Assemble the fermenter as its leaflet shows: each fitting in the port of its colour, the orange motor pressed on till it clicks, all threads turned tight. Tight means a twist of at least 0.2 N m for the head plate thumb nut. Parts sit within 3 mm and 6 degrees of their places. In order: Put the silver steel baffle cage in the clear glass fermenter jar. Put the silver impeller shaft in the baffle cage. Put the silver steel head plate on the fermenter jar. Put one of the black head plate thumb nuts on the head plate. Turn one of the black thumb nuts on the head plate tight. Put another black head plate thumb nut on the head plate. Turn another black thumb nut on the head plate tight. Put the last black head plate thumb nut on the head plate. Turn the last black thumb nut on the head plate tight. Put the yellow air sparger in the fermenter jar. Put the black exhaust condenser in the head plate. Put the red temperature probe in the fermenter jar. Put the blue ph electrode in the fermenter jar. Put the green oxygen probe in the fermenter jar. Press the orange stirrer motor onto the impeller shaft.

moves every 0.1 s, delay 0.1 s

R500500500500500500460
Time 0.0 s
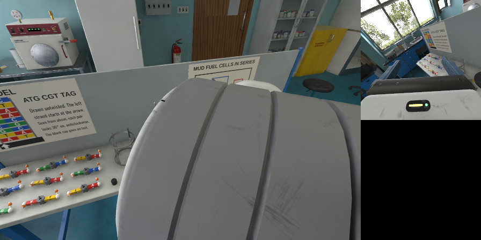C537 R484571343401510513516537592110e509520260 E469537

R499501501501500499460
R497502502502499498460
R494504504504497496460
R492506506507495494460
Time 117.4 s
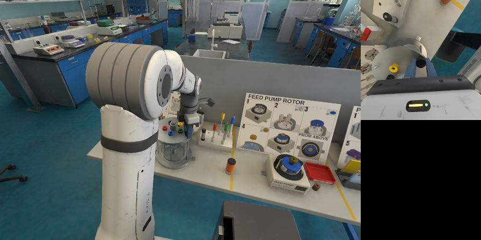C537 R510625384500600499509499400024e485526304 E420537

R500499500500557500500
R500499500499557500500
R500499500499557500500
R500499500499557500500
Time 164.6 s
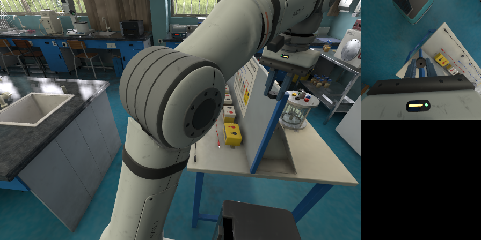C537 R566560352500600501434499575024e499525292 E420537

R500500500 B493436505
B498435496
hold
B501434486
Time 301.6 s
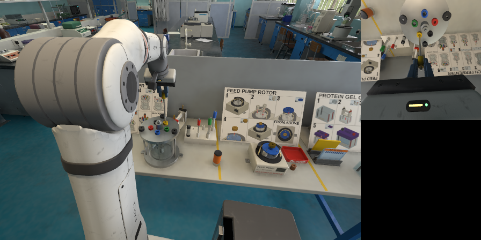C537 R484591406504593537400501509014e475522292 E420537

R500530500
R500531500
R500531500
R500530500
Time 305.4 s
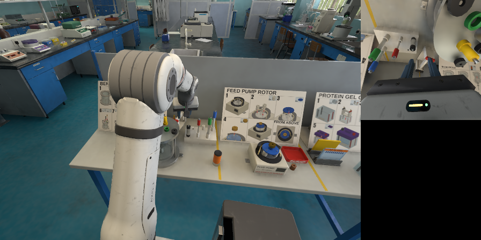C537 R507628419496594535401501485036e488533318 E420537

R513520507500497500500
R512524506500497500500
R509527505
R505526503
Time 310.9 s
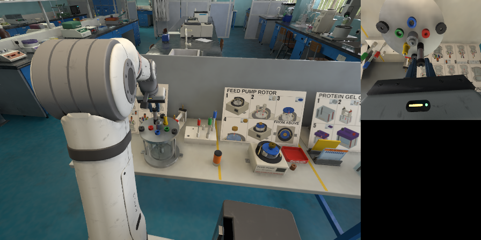C537 R472609407502594535400503500021e473523298 E420537

hold
R500501500
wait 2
R500501500500500500510
R500501500500500500508
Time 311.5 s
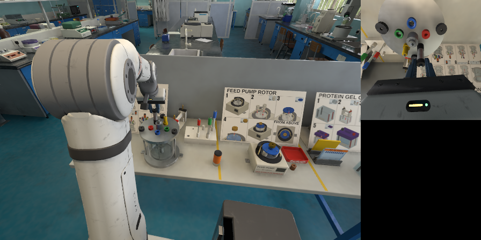C537 R472610407502594535400502500021e473523298 E420537

hold
hold
R500495500
R500486500
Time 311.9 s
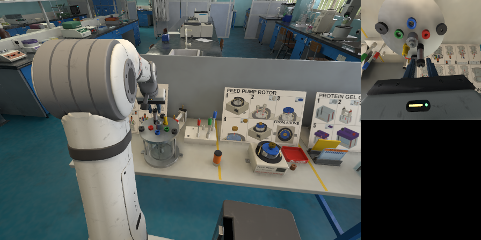C537 R472610407502594535400502500029e473523298 E420537

R501479500
R503476500
R508481502500502500500
R513490504500503500500
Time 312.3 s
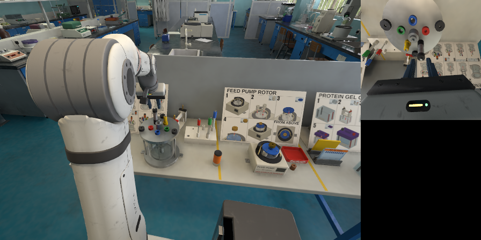C537 R473601407503594535400502501029e473523296 E420537

R520501506500504500500
R527508508500505500500
R535514509500506500500
R542519511500507500500
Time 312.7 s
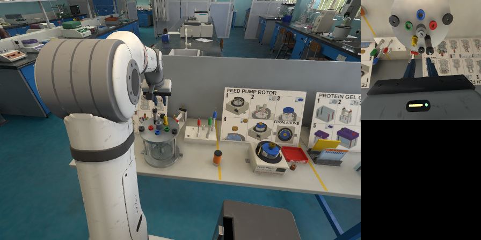C537 R483602410505594535400502507029e476524300 E420537

R547522513500508500500
R548522514500509500500
R548522513500509500500
R549522513500509500500
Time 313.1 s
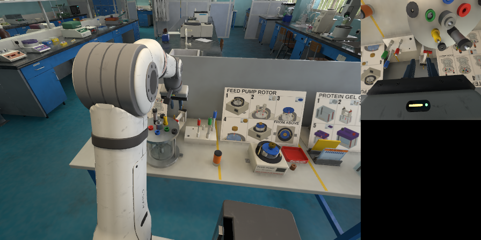C537 R502611415508594534402502519029e482528309 E420537

R547522512500508500500
R542522511500508500500
R534522509500507500500
R524523506500505499500
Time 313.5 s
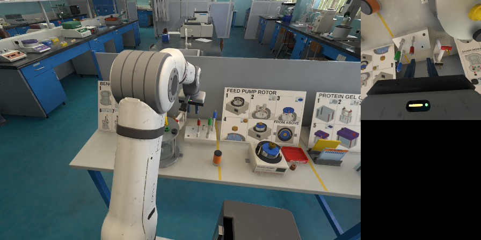C537 R521621420511594532405501530029e489533318 E420537

R515524504
R507525502501501499500
R504524501
R501521500
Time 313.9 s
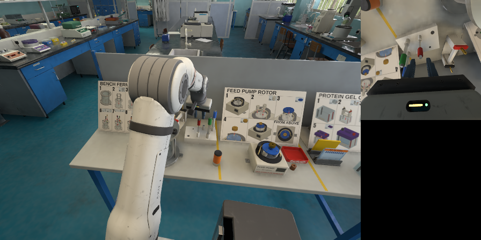C537 R526631422513594532406502533029e492536323 E420537

R500515500
R499509500
R500505499
R500503500
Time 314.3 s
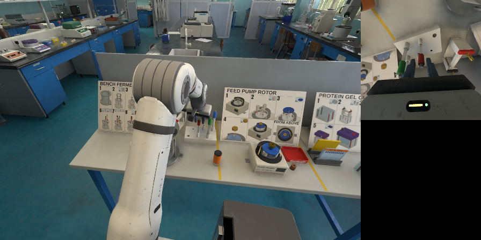C537 R526637422513594533406502533029e492538324 E420537

hold
hold
hold
R498500498500500501495
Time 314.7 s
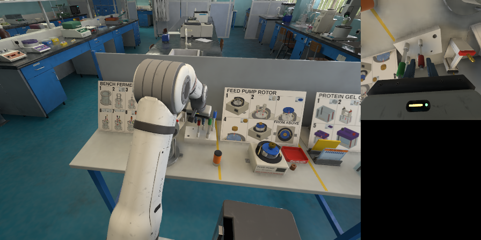C537 R526637422513594533406502533029e492538325 E420537

R497500497500501501479
hold
hold
R500500500
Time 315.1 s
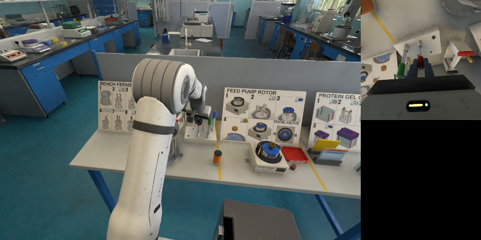C537 R526637421513594532406501534015e492537324 E420537

R500498500
R500490500
R500480500
R500466499
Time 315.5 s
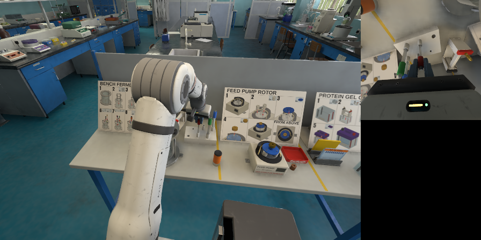C537 R526633421513594532406501534014e492536323 E420537

R498454499
R492449497500501500500
R484450493499503500500
R474454489499506500500
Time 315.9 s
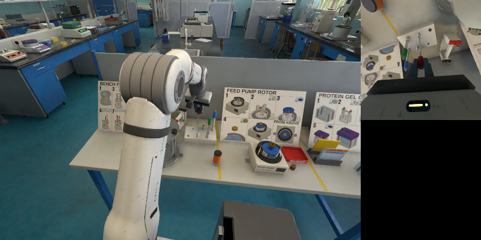C537 R523614419514594532407501536014e488531315 E420537

R468457487500508500500
R465460485500509500500
R465460485500509501500
R464460485500509501500
